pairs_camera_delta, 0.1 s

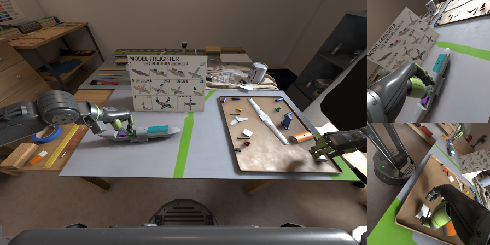R 592 139 521, 0 66 75, -100 -6 6, 48, tips 15 15 124, 24 78 125, 7 79 125, -10 41 66, -22 39 59. L -222 31 491, 1 65 76, -54 64 -54, 0, tips 15 -41 124, 24 -49 125, 6 -50 125, -10 -41 61, -21 -40 55. Base. Head 0 49. Camera 534, 0 -65 -76

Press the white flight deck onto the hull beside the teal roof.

R: position x=+2 y=-10 z=-12 grip=+6 thumb thumb_x=+0 thumb_y=-3 thumb_z=+0 index index_x=+0 index_y=+3 index_z=+0 middle middle_x=+0 middle_y=+3 middle_z=+0 ring ring_x=+0 ring_y=+0 ring_z=+0 little little_x=+1 little_y=+0 little_z=+0 | L: position x=+0 y=+0 z=+0 thumb thumb_x=+0 thumb_y=-4 thumb_z=-1 index index_x=-1 index_y=+2 index_z=-1 middle middle_x=+0 middle_y=+2 middle_z=-1 ring ring_x=+0 ring_y=+0 ring_z=+0 little little_x=+0 little_y=+1 little_z=+0 | base forward=+0 left=+0 turn_left=+0.0
